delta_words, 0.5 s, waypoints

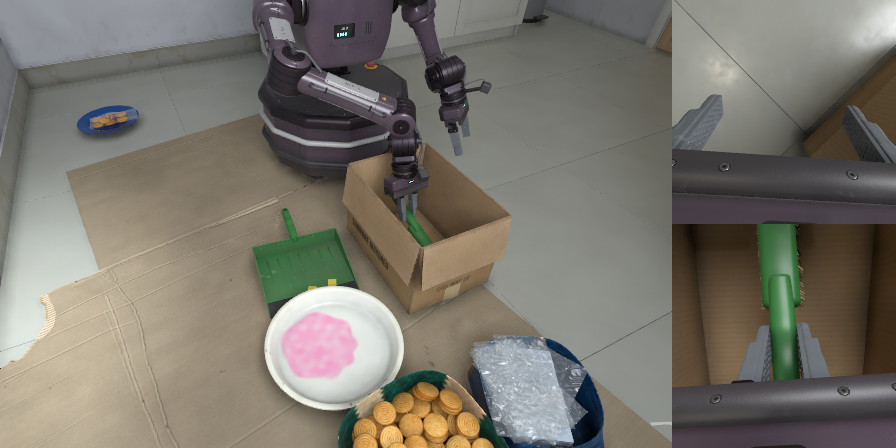R 198 767 874, 13 96 -25, -87 0 -48, 22. L 368 653 1066, 33 93 -18, -40 -4 -92, 110. Camera 888, 0 68 74, 100 0 0

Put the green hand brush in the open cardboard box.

R left 11 down 34 away 17 tipaway 1 close 22 L right 0
